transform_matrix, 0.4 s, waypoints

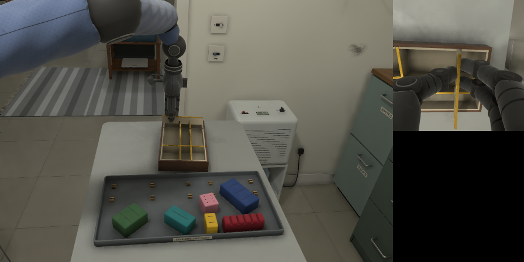R 837 182 97, 0 6 -100, 28 96 6, 0, tips 0 -12 175, 15 9 177, -15 10 177. Base. Camera 574 -820 677, 29 80 -53, 95 -31 6
matrix: -0.960 0.282 0.001 0.837 0.281 0.958 0.062 0.182 0.016 0.060 -0.998 0.097; gripper: 0.000; thumb: 0.000 -0.012 0.175; index: 0.015 0.009 0.177; middle: -0.015 0.010 0.177
base: 0.000 0.000 0.000

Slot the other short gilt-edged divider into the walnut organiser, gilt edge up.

matrix: -0.959 0.282 0.014 0.842 0.282 0.957 0.066 0.185 0.005 0.067 -0.998 0.082; thumb: 0.000 0.014 0.161; index: 0.015 -0.011 0.167; middle: -0.015 -0.011 0.167
